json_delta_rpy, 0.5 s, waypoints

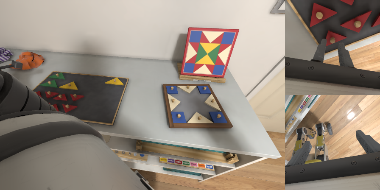R 274 -297 1059, 0 0 -100, 0 -100 0, 110. L 18 695 856, 0 0 -100, -13 -99 0, 29. Base. Head 39 47. Camera 102 50 1253, 53 43 -74, 63 -78 0

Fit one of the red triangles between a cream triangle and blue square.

{"right": {"position": {"x": 0.1, "y": 0.3, "z": 0.0}}, "left": {"position": {"x": 0.8, "y": 0.1, "z": -22.7}}, "base": {"forward": -0.2, "left": 0.0, "turn_left": 0.0}, "head": {"pan": -0.1, "tilt": 0.0}}
